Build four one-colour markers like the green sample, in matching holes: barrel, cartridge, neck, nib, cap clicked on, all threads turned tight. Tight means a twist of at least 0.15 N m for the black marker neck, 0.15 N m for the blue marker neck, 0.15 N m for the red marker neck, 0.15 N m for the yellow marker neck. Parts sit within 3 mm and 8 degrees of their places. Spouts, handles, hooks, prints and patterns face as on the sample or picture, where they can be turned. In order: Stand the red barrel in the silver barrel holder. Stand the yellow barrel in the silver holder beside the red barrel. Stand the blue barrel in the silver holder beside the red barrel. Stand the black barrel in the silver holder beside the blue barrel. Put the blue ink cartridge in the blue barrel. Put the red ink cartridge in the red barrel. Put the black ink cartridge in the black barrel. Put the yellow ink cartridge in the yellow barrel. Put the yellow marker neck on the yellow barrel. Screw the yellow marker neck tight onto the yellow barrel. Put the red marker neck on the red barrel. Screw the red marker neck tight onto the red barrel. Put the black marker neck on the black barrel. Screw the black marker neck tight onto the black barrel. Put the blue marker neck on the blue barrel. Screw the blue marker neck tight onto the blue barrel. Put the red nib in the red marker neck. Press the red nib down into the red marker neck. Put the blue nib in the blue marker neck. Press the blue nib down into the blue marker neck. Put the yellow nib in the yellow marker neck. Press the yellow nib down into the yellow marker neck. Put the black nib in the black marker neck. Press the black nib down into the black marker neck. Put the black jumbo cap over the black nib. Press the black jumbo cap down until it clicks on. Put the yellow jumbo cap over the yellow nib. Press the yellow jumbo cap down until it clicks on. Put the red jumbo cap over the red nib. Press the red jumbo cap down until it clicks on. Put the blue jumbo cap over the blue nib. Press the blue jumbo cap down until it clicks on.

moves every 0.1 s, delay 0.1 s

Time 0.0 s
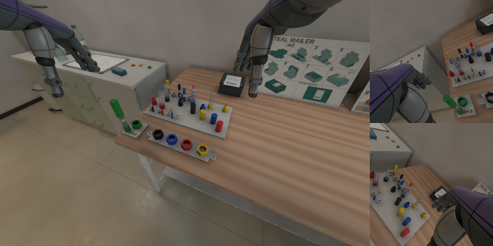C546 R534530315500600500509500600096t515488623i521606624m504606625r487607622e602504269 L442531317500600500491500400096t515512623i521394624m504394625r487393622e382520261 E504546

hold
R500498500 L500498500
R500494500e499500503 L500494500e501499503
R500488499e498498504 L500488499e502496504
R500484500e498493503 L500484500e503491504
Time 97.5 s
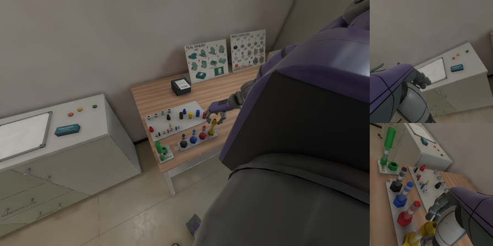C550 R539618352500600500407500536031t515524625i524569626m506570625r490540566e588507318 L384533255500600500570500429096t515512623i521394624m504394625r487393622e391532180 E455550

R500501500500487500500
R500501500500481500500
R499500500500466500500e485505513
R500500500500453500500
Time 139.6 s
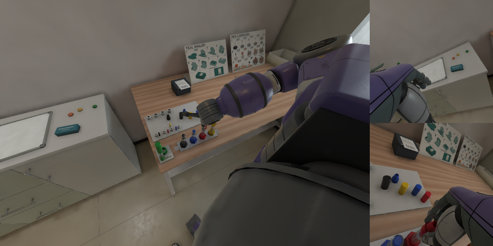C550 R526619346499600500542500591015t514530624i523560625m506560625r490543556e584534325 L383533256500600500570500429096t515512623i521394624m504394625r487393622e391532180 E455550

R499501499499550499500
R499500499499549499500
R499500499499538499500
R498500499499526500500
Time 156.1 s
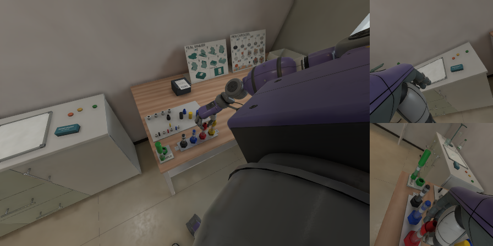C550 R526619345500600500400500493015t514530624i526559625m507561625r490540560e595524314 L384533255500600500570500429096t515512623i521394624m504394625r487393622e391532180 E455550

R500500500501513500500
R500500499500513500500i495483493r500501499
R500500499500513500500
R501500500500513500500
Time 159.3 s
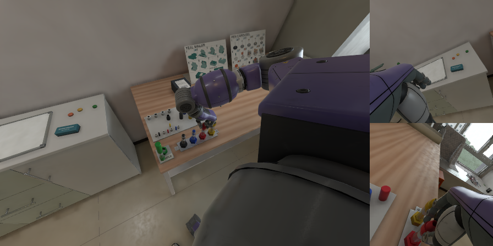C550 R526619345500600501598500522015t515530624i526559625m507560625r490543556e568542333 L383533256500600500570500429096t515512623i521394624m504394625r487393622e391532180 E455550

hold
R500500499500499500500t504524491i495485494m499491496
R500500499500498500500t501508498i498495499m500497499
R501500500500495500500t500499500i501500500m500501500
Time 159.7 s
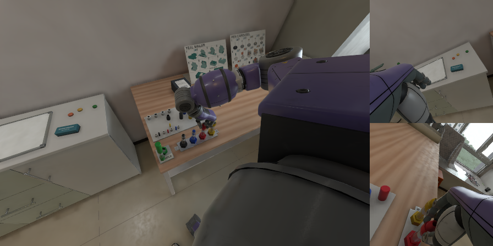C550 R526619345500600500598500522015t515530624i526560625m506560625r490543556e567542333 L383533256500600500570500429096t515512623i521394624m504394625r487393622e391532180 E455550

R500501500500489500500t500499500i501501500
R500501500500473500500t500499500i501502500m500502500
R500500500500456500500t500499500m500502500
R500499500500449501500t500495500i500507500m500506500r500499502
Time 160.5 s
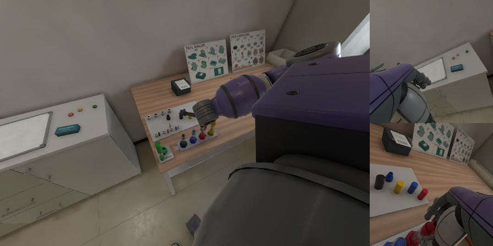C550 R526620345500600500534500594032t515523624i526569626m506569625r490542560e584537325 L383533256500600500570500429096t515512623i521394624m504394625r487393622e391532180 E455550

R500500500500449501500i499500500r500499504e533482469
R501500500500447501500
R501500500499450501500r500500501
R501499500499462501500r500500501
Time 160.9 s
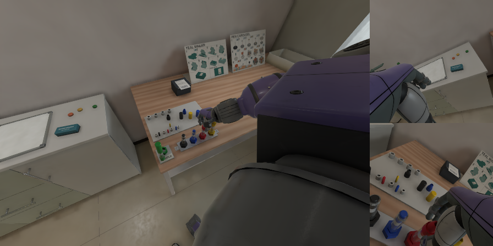C550 R526620345501600500465500594030t515524624i524570625m506569625r490540565e598528312 L383533256500600500570500429096t515512623i521394624m504394625r487393622e391532180 E455550

R500499502500475501500
R500499502500479501500
R501500501500480501500
R501500500500481500500
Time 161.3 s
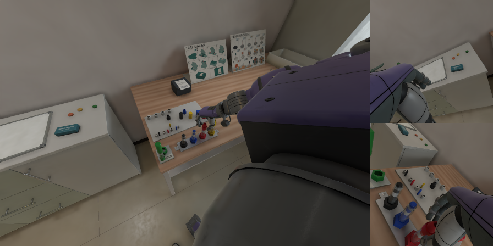C550 R526619345500600500419500559030t515524624i524569625m506569625r490540566e599523310 L384533256500600500570500429096t515512623i521394624m504394625r487393622e391532180 E455550

R500500500500484500500e490487510
R500500501500487500500
R501501502500490499500e494495505
R501501500500491499500
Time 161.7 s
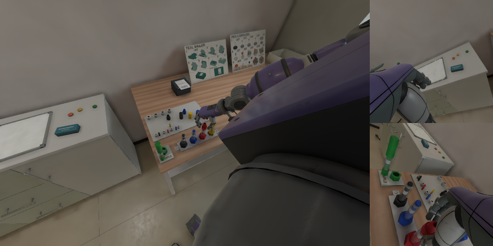C550 R526619345500600500407500538030t515524624i524569625m506569625r490540566e594517314 L383533256500600500570500429096t515512623i521394624m504394625r487393622e391532180 E455550

R499499499500490501500
R500500499500490501500
R499501499500490500500
R499500499500490500500
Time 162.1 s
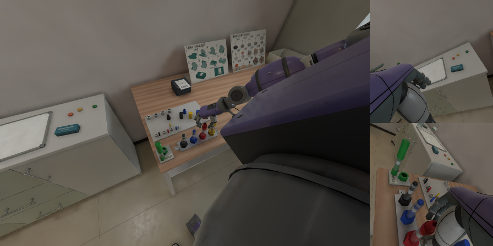C550 R526619345500600500403500526030t515524624i524569625m506569625r490540566e596520313 L384532255500600500570500429096t515512623i521394624m504394625r487393622e391532180 E455550

R500500499499490500500
R500500499499490500500
R500500500500489500500
R500501500500476499500
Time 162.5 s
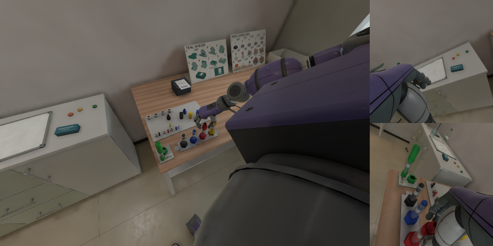C550 R526619345500600500400500509030t515524624i524569625m506569625r490540566e596523313 L384533255500600500570500429096t515512623i521394624m504394625r487393622e391532180 E455550

R500501501500459499500
R500500501500450500500
R500499500500447501500
R500500500500447500500
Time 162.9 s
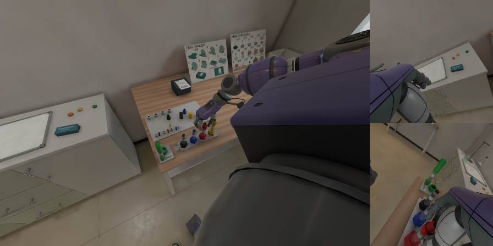C550 R526619345500600500410500457030t515524624i524569625m506569625r490540566e591530318 L384533255500600500570500429096t515512623i521394624m504394625r487393622e391532180 E455550

R500501500500447499500
R500501500500448499500
R500500501501448499500e469516517
R500500501501448499500
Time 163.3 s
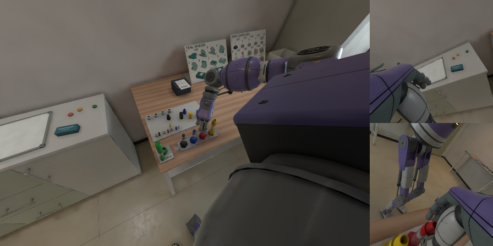C550 R526619345499600500459499409030t515524624i524569625m506569625r490540566e580540327 L384533255500600500570500429096t515512623i521394624m504394625r487393622e391532180 E455550

R500500501501449499500e474507512
R500502500501458499500
R500500501501470499500
R501501500500483499500
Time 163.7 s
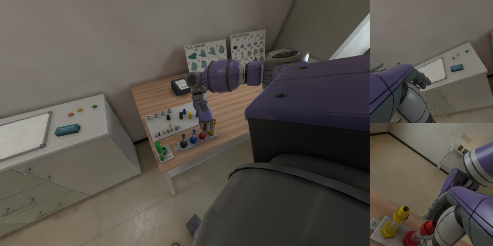C550 R526619345499600500540500408030t515524624i524569625m506569625r490540566e569544332 L384533256500600500570500429096t515512623i521394624m504394625r487393622e391532180 E455550

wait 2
R500500500
Rt500502500i500499500m500499500
Rt500505500i500496500m500495500
R500500500500502500500
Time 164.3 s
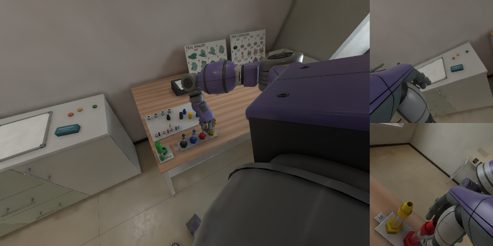C550 R526619345500600500553500415030t515525624i524569625m506569625r490540566e568544333 L384533256500600500570500429096t515512623i521394624m504394625r487393622e391532180 E455550

R500500500500505500500t499505500i500496500m500495500
R500500500500509500500t499504500i500496500m500495500
R500500500500523500500t500504500i500496500m500495500
R500501500501541500500t500499500i500496500m500501500
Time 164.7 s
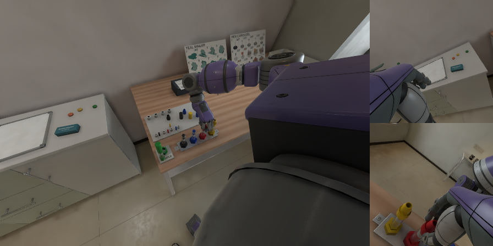C550 R526619345500600500547500412020t515530625i524565625m506564625r490540566e568544333 L384533256500600500570500429096t515512623i521394624m504394625r487393622e391532180 E455550

R500501500501550500500t501510497i499497499m500496498r500500499
R501500500500552501500t503523492i498492497m499491496r500500497
R500500500500554501500t505534486i498487495m499485493
R500500500500553501500i498486495m499485493r500500497
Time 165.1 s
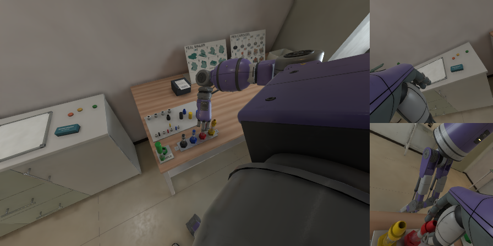C550 R526620345501600501479501402017t514531624i524563625m506563625r490540565e577541328 L383533256500600500570500429096t515512623i521394624m504394625r487393622e391532180 E455550

R500500500500553501500i497485495m499484493r500500497
R500500500500551501500t504530487
R500500500500552501500i497485494r500500497
R500500500500552501500i498484494r500500497e520478480
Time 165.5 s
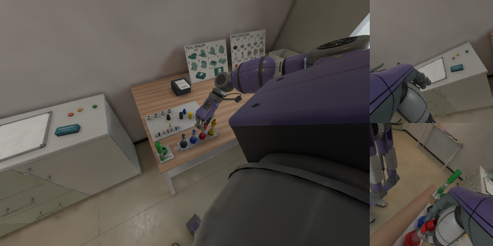C550 R526620345501600500421501439015t515533624i524563625m505562625r490540562e589532320 L383533256500600500570500429096t515512623i521394624m504394625r487393622e391532180 E455550

R500499499500539501500
R500499499501524501500r500501497
R500500500501514500500
R499501500500512500500
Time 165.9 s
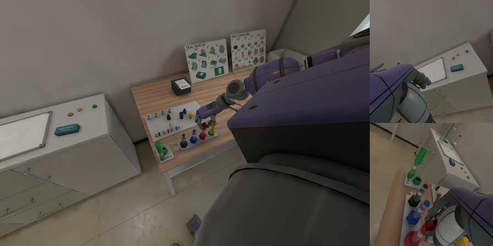C550 R526619345500600500400500500015t515532624i524563625m505562625r490541558e596523314 L384532255500600500570500429096t515512623i521394624m504394625r487393622e391532180 E455550

R500500500500513500500r500501499
R501500500500513500500
R500500500500514500500e498493501
R500500500500513500500
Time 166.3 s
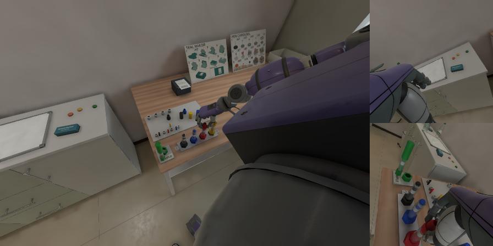C550 R526619345500600500403500522015t515532624i524563625m505562625r490542556e596520313 L384532255500600500570500429096t515512623i521394624m504394625r487393622e391532180 E455550

R500500499500512500500
R500500499500511500500
R499499500500511500500
R500500501500511500500
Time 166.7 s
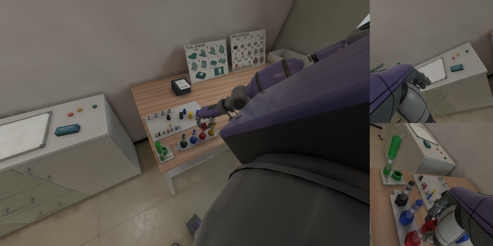C550 R526619345500600500408500540015t515532624i524563625m505562625r490542556e596519313 L384533255500600500570500429096t515512623i521394624m504394625r487393622e391532180 E455550

R500500500500511500500
R500500500500511500500
R500500500500511500500
R500500501500511500500
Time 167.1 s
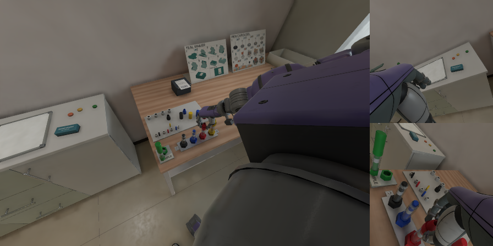C550 R526619345500600500416500554015t515532624i524563625m505562625r490542556e599523310 L384533255500600500570500429096t515512623i521394624m504394625r487393622e391532180 E455550

R500500500500511500500
R500500500500514500500
R500500500500529500500
R500500500500543500500t503530487r499501500
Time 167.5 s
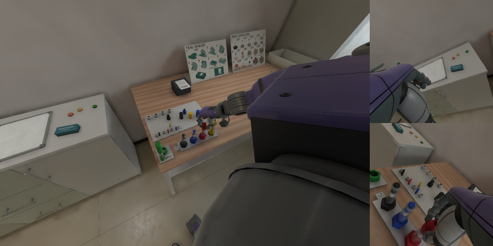C550 R526619345500600500428500569015t515532624i524563625m505562625r490542556e600526308 L384533255500600500570500429096t515512623i521394624m504394625r487393622e391532180 E455550

R499500500500550500500
R499500500500553500500
R500500500500553500500
R500500500500553499500
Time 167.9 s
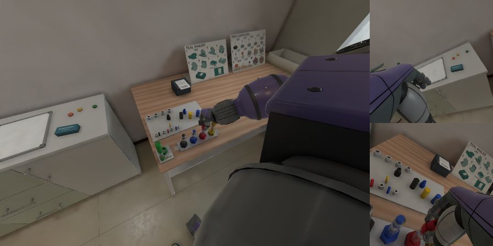C550 R526619345499600500490500600015t514532624i524563625m505562625r489543556e593532316 L384533255500600500570500429096t515512623i521394624m504394625r487393622e391532180 E455550

R500500500500552499500
R499501499500553499500
R500501499499552499500
R500501499499551499500e469506515
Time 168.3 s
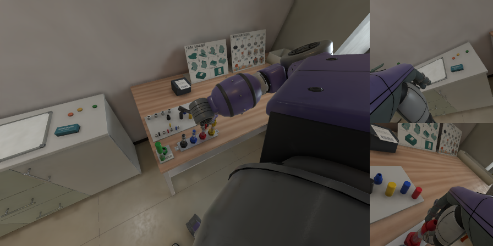C550 R526619345499600501565500576015t514533624i524563625m505562625r489543556e577538329 L384533255500600500570500429096t515512623i521394624m504394625r487393622e391532180 E455550

R499501498499541500500
R499501499499528500500
R500501499499514500500
hold
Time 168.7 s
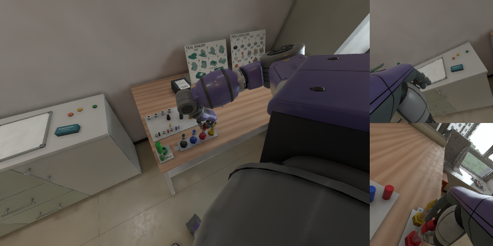C550 R526620345500600501596500529015t514532624i524563625m505562625r489543556e567541334 L384533256500600500570500429096t515512623i521394624m504394625r487393622e391532180 E455550

hold
hold
R500500500499499500500t501516495i498492498m501492497
R500500500499498500500t499500500i500499500m500499500
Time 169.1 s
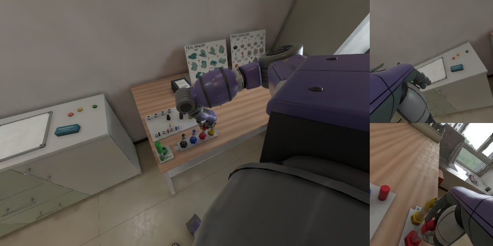C550 R526620345500600500598500522015t514532624i524563625m505562625r489543556e567541334 L384533256500600500570500429096t515512623i521394624m504394625r487393622e391532180 E455550

R500500500500495500500t500499500i500501500m500501500
R500500500500489500500t500499500i500502500m499501500
R500500500500473500500t500499500i500502500m500502500
R500500500500456500500t500498500i500503500m500503500
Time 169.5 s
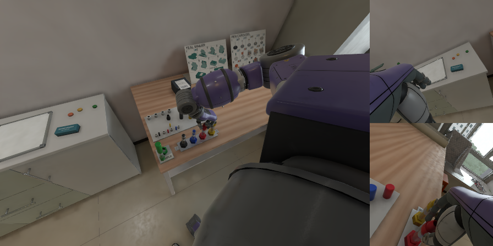C550 R526620345500600500594500535020t514530625i524565625m505564626r489543556e568541333 L384533256500600500570500429096t515512623i521394624m504394625r487393622e391532180 E455550

R500500499500448500500t501494500i500505500m501506500r500498504
R500500500500448500500r500499505
R500500500500448501500i500502500m501503500r501499505
R500500500500447501500t501499500r501499505
